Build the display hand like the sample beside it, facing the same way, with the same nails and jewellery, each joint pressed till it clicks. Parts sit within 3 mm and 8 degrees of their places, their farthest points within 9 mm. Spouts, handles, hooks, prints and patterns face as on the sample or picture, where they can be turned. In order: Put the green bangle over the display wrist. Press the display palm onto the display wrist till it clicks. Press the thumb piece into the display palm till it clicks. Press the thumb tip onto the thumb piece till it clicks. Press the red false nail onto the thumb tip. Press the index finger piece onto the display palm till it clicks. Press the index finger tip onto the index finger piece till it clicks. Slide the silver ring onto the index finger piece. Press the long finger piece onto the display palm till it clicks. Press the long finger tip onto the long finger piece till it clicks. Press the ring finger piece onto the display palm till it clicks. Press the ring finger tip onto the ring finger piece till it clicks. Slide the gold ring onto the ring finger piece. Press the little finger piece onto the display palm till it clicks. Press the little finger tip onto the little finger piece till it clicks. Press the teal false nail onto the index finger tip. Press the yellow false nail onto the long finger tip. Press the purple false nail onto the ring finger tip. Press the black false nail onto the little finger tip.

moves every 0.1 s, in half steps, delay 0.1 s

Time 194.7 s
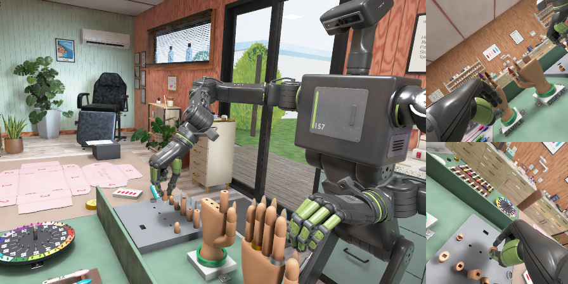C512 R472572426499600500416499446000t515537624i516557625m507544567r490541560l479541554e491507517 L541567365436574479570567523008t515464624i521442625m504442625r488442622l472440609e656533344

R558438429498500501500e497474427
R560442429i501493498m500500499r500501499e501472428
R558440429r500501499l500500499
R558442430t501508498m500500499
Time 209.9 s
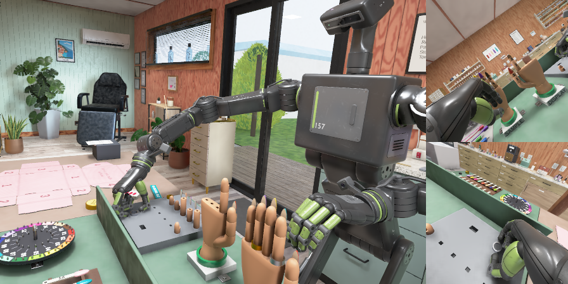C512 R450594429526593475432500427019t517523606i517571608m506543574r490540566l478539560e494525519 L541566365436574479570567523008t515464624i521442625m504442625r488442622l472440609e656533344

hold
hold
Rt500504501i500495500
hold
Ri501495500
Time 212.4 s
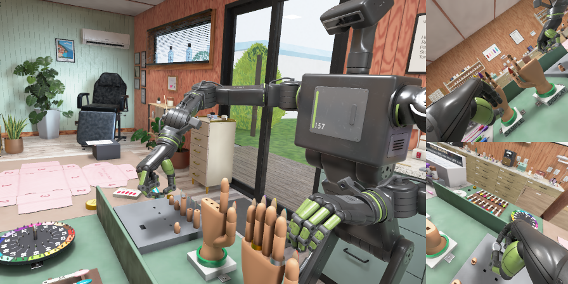C512 R472570410524593473426500433009t518529606i518562608m506544566r490542559l478541553e491511515 L541567365436574479570567523008t515464624i521442625m504442625r488442622l472440609e656533344

R568442446501510498500t500504498m500501498r500501498l500501498
R568440446500510500500t500503498
R568440446500508500500i501494497
R566442445500508500500t500502498e505464435
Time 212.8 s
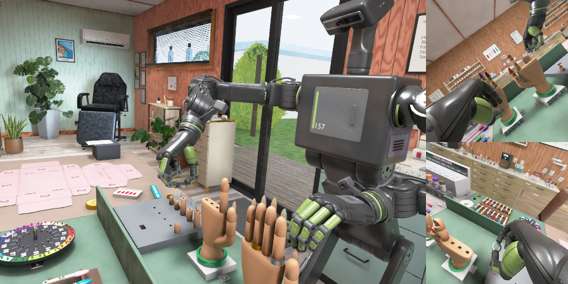C512 R486558398522593472421500438009t518530607i518562608m506545564r490543557l478542551e490505505 L541567365436574479570567523008t515464624i521442625m504442625r488442622l472440609e656533344

R568442446500508500500t500501499i501495498
R565444449500508500500t499500499m500499501r500500501l501499501
R557450455498506499500i500496498m500499502r500499502l501499502
R545460464498506499500t499502498m500499502
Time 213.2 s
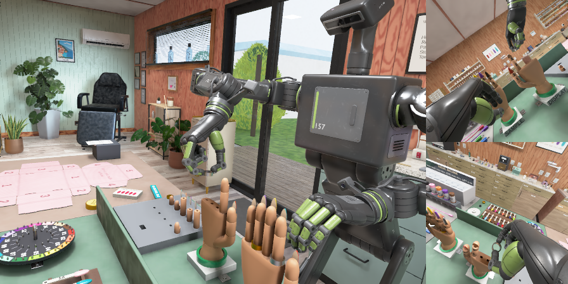C512 R501546386520593470418500443009t518529607i518562608m506545564r490543557l478542551e492498491 L541567365436574479570567523008t515464624i521442625m504442625r488442622l472440609e656533344

R533482476t500502498m500500502
R523502483500502500500r500500501
R512516493t500501499i501496498m500500501l500500501
R504518501e502502494
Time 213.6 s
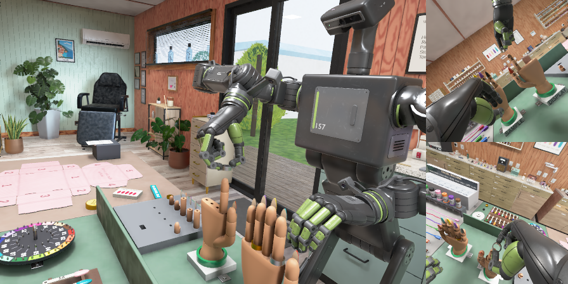C512 R508542380519593469416500446009t518529606i518562608m506544566r490542559l479541553e494496482 L541567365436574479570567523008t515464624i521442625m504442625r488442622l472440609e656533344

R501510504
hold
hold
hold
hold
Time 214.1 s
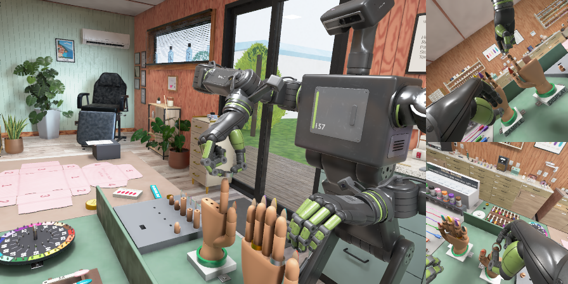C512 R509544379519593469416499446009t518529606i518562608m506544566r490542559l478541554e494496482 L541567365436574479570567523008t515464624i521442625m504442625r488442622l472440609e656533344

hold
hold
R498498506
hold
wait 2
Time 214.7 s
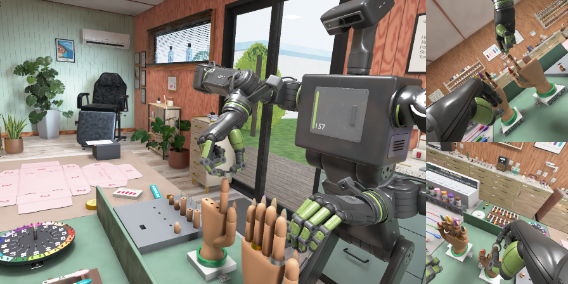C512 R508544380519593469416499446009t518529606i518562608m506544566r490542559l478541554e494496482 L541567365436574479570567523008t515464624i521442625m504442625r488442622l472440609e656533344

R499500502502500499500
R499502504505500495500
R499504504
R501508504503500497500
R501512502
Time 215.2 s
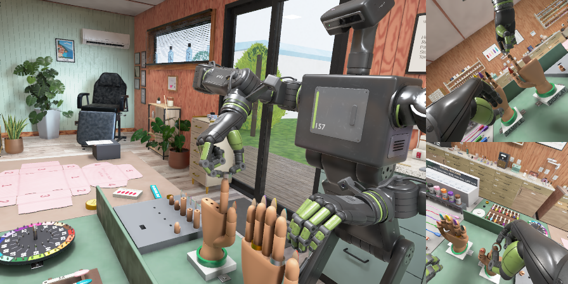C512 R508546380521594472416503446009t518529606i518562608m506544566r490542559l478541554e494497481 L541567365436574479570567523008t515464624i521442625m504442625r488442622l472440609e656533344

R501516502
R499516502
R499518504
R501524504
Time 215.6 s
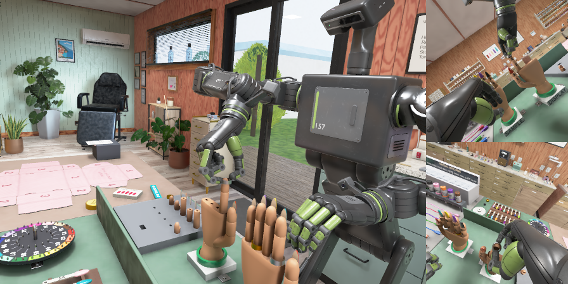C512 R508549380522594473416504446009t518529606i518562608m506544566r490542559l478541554e494499481 L541567365436574479570567523008t515464624i521442625m504442625r488442622l472440609e656533344

R501530504
R501536502
R499540502t500502499
R501540504t500501499
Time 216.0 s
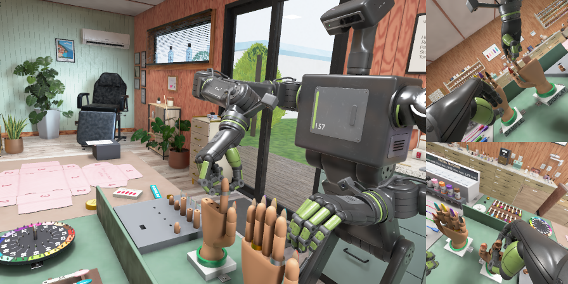C512 R508555380522594473416504446009t518529606i518562608m506544566r490542559l478541554e494502481 L541567365436574479570567523008t515464624i521442625m504442625r488442622l472440609e656533344

R501534504e501514496
R501526502i500496499
R499514502t499502499
Rt500501499
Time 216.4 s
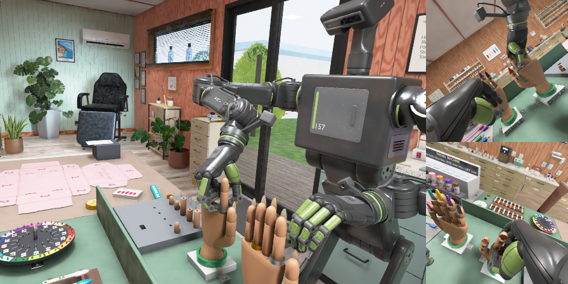C512 R508563380522594473416504446009t518529606i518562608m506544566r490542559l478541554e494506480 L541567365436574479570567523008t515464624i521442625m504442625r488442622l472440609e656533344

hold
hold
Ri501497499
R501498502t500501500i500499500
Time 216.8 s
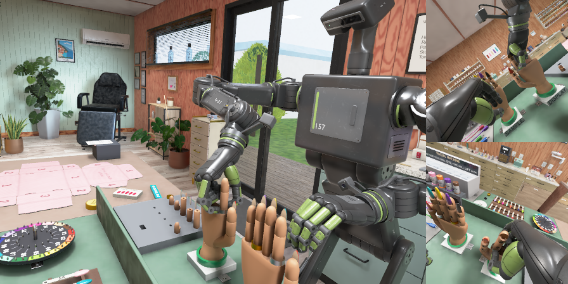C512 R508564380522594472416504446009t518529606i518562608m506544566r490542559l478541554e494507480 L542567365436574479570567523008t515464624i521442625m504442625r488442622l472440609e656533344

Rt500499500i500501500
R501496502t499496501i499504500
R501486502t499494500i499505500
R501470502t499493500i499509500m500499503r500499503l500500502
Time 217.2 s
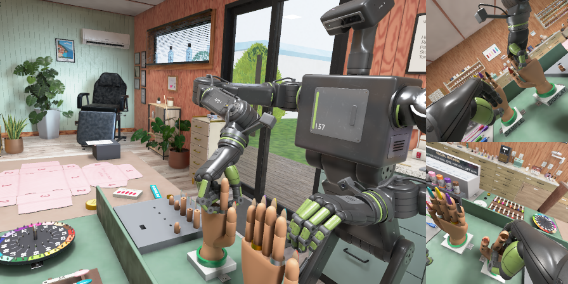C512 R508563380522594473416504446013t518526607i517564608m506544566r490542559l478541554e494506480 L541567365436574479570567523008t515464624i521442625m504442625r488442622l472440609e656533344

R501450502t499498499i499506499m500499505r500499505
R501436504i500503499m500500506
R499430504t500502500r500499503l500500502
R499432502i500499500m500500503r500500502e504458501
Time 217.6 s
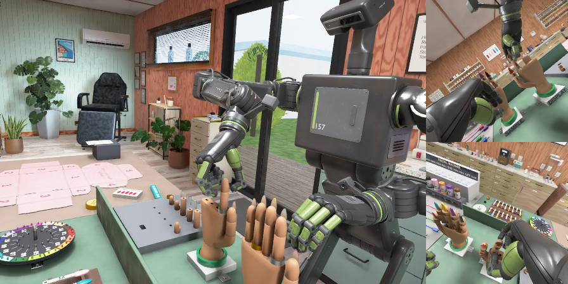C512 R508553380522594472416504446019t517523606i517571608m506543572r490541564l478541556e494502481 L541567365436574479570567523008t515464624i521442625m504442625r488442622l472440609e656533344

R499444502r500500502e505464497
R501460502l501498503
R501480502
Rl500499501
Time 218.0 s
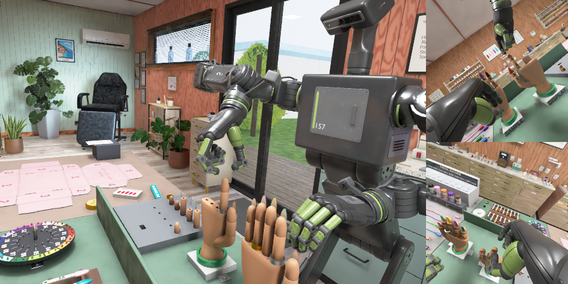C512 R508542380522594473416504446018t517524606i517570608m506543574r490540566l479539559e495495481 L541567365436574479570567523008t515464624i521442625m504442625r488442622l472440609e656533344

R499498504
hold
Rl501500500
R501498502t500498504i499504506
Rt501489514i498514515
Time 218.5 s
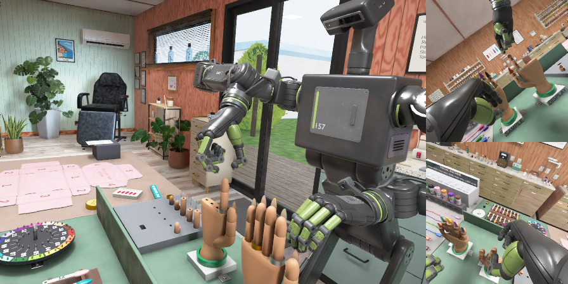C512 R508542380522594473416504446018t517524606i517570608m506543574r490540566l478539559e495495481 L541567365436574479570567523008t515464624i521442625m504442625r488442622l472440609e656533344

Rt500476517i498527516
Rt499470511i500529508
Rt500477503
Rt498489500
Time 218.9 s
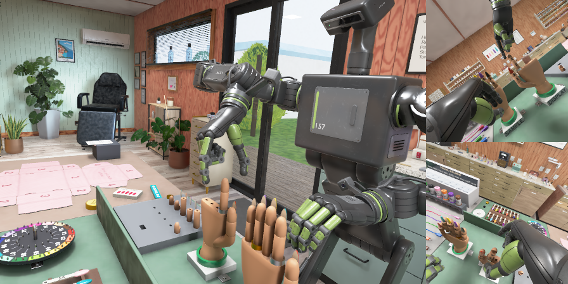C512 R508542380522594473416504446055t517501624i514599625m506543574r490540566l479539559e495495481 L541567365436574479570567523008t515464624i521442625m504442625r488442622l472440609e656533344

Rt498495499
hold
R501496504t499509501i499495502
R500486506t500514501i500489501
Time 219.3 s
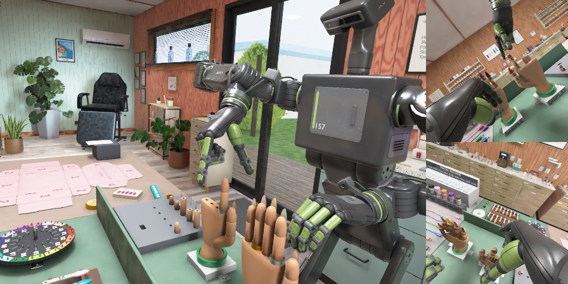C512 R508542380522594473416504446071t515488623i515605624m506543574r490540566l479539559e495495481 L541567365436574479570567523008t515464624i521442625m504442625r488442622l472440609e656533344

R497478510502500501500t500513501i500489501
R492488523503496503500i500488500
R484504535505494505500i500488500
R478522550507490506500t500503498i500488500
